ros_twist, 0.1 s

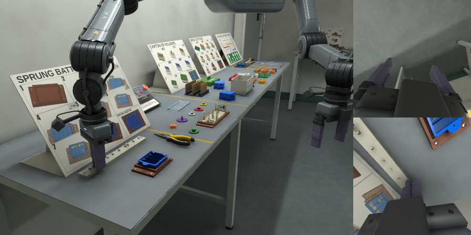R 329 -696 28, 0 0 -100, 96 27 0, 5. L 494 -18 37, 0 0 -100, 0 -100 0, 94. Base. Camera 1026 -761 400, -86 37 -34, 40 92 -1

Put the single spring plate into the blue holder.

right_twist: {linear: {x: 0.000, y: 0.000, z: 0.000}, angular: {x: 0.00, y: 0.00, z: 0.00}}
right_gripper: {position: 0.020}
left_twist: {linear: {x: 0.000, y: 0.000, z: 0.000}, angular: {x: 0.00, y: 0.00, z: 0.00}}
left_gripper: {position: 0.094}
cmd_vel: {linear: {x: 0.000, y: 0.000}, angular: {z: 0.00}}
